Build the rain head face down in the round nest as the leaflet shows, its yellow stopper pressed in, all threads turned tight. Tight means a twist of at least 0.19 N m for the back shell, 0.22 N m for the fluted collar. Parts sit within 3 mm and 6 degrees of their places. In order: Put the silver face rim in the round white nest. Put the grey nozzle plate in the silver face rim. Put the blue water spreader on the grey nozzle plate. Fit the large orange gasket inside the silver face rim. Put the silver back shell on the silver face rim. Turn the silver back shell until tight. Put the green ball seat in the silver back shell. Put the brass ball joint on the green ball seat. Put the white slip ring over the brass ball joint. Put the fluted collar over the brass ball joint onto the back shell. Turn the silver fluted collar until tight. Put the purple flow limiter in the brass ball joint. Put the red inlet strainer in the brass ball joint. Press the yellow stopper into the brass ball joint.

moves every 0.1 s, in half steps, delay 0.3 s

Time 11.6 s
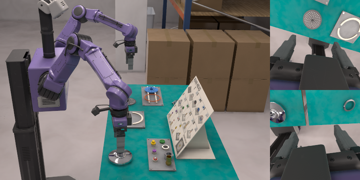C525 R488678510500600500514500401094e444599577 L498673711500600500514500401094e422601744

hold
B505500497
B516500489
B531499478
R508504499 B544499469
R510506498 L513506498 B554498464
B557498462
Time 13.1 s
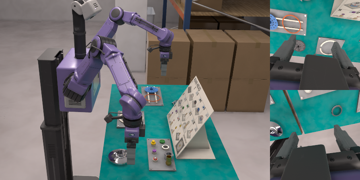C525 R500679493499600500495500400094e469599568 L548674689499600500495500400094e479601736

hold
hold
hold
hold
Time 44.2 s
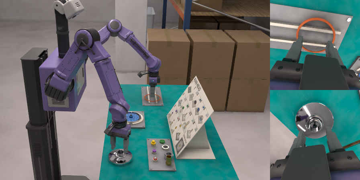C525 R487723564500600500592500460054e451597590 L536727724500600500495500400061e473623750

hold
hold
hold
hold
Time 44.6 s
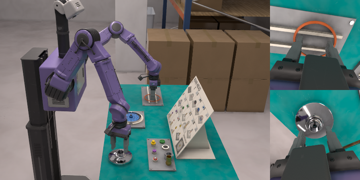C525 R487723564500600500592500460054e451597590 L537732723500600500495500400061e475625749

L500500500500500500520
hold
hold
hold
L498494499
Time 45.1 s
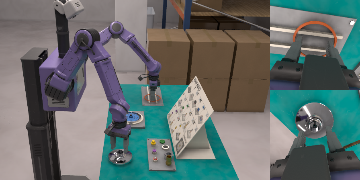C525 R487723564500600500592500460054e451597590 L537732723500600500495500400076e475626749

L497480497
L490464484e486480504
L479448457e481466494
L464446429e480456480
L451454401e485450463
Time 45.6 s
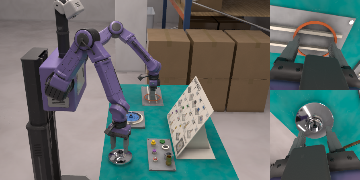C525 R487723564500600500592500460054e451597590 L536731723500600500495500400076e475625749

L441468385e492452448
L436480375e499458438
L433490373e503462433
L433496373e505468427
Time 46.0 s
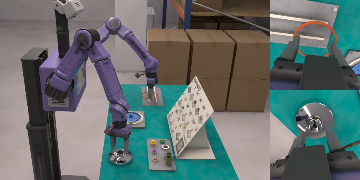C525 R487723564500600500592500460054e451597590 L531723712500600500495500400076e472619747

L433498373e505472422
L433500373e504476416
L432500371e501480413
L432502371e501486411
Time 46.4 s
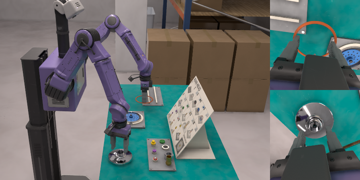C525 R487723564500600500592500460054e451596590 L520721692500600500495500400076e472612736

L435506377e500492412
L441510388e501498416
L453514411
L467520437
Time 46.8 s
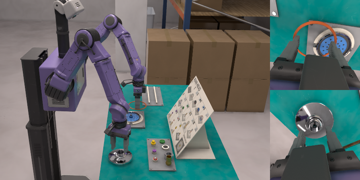C525 R487723564500600500592500460054e451597590 L509721671500600501495501400076e472609722

L482520463
hold
L495506493
hold
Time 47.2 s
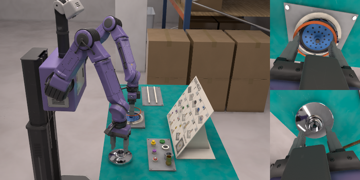C525 R487723564500600500592500460054e451596590 L502723658500600500495500400076e472609710

hold
hold
hold
L502506501
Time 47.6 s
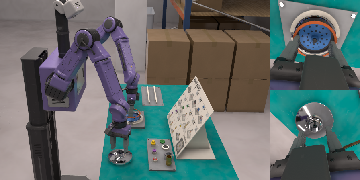C525 R487723564500600500592500460054e451596590 L501725656500600500495500400076e473609707

L502510501
L502520501
L500524500
L499524502
L500520500
L500516500
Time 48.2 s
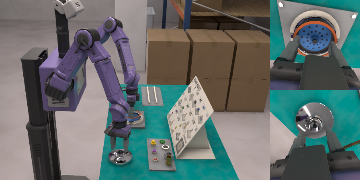C525 R487723564500600500592500460054e451596590 L501726656500600500495500400076e473610707

L500514500
L500512500
L500510500
hold
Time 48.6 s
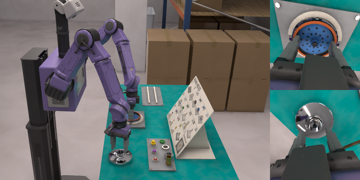C525 R487723564500600500592500460054e451596590 L501730656500600500495500400076e474612705

hold
hold
hold
L500500500500500500490
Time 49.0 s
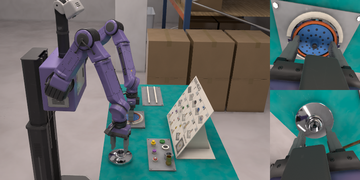C525 R487723564500600500592500460054e451596590 L501731656500600500495500400076e475613704

hold
hold
hold
hold
hold
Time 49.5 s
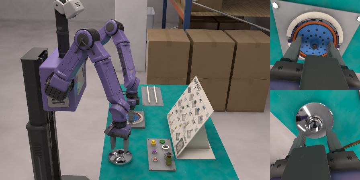C525 R487723564500600500592500460054e451596590 L501731656500600500495500400066e475613704

R502510507
R504520511
R505528512
R503532508
R502528504
R502524501
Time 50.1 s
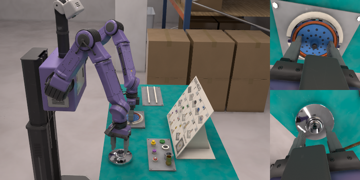C525 R487725565500600500592500460054e452597590 L501731656500600500495500400066e475613704

R500516500
R500508500
hold
hold
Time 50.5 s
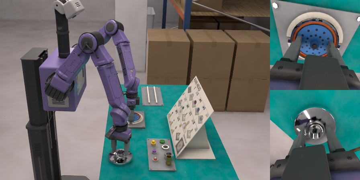C525 R488729565500600500592500460054e456599588 L501731656500600500495500400066e475613704

R500500500500500500460
R500500500500500500460
R500500500500500500460
R500500500500500500490
R500498500500500500490 L499498502
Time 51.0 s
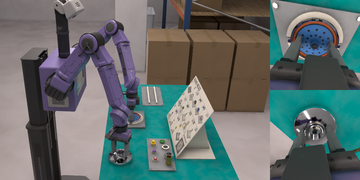C525 R488730565500600500592500460046e456600587 L501731656500600500495500400066e475613704

R500486500500500500490 L499480502
R500470503500498500500 L499458502
R501446514500480500500e461472532 L501426511e474466541
R502430531500458500500 L500402524e464456562
R506430566500432500500 L502396552
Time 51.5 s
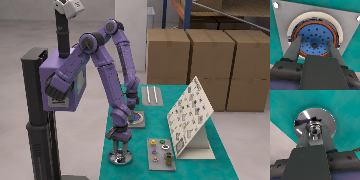C525 R488729565500600500592500460035e456600587 L501730656500600500495500400066e475612705

R511440597500414500500 L504402578
R514460621500404500500 L505422603
R517474632500398500500 L508440619
R518486638500396500500e482496530 L509458630e451488611
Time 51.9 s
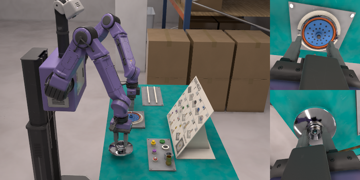C525 R489719571500600500599500483035e449595593 L502716661500600500495500400066e470606713

R518492641500396500500e493500529 L508470634e451498611
R517498642500396500500e503506527 L506478638e451506608
R515498644502396501500e511508523 L508482640e446512601
R515500644502394501500e518512521 L508484640e443516596
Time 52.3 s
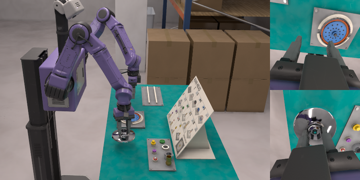C525 R492715592500600499592500538035e443592599 L503706679500600499495499400066e462601730

R518498643503394500500e524516521 L508486640e439522591
R518500643503394500500 L506486638e439526585
R518500643503396500500e543524508 L508486637e440528578
R518500643503396500500 L507488626e445528566
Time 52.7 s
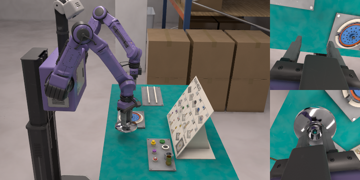C525 R495715614500600499557501582035e444593604 L505702701500600499495499400066e453602747

R518502641503398500500e560538504 L506490612e452524551
R516506631503404500500e563544507 L504496583e467520535
R513512615503414500500e559546512 L504500556
R510516586503436500500e549542511 L502502531
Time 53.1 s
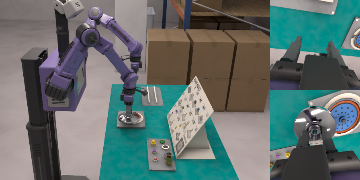C525 R498715637500600499502501600035e449597606 L507700722500600499495499400066e444607761

R507520556501458498500e537534509
R503516530501478498500e524522503
Re513512501 L499500502
hold
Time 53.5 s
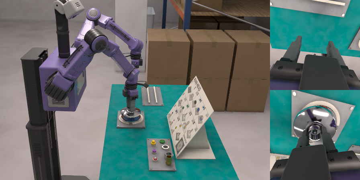C525 R500717654500600500458500591035e459604608 L507700731500600499495499400066e440609766

hold
R500500500
hold
hold
R500504497
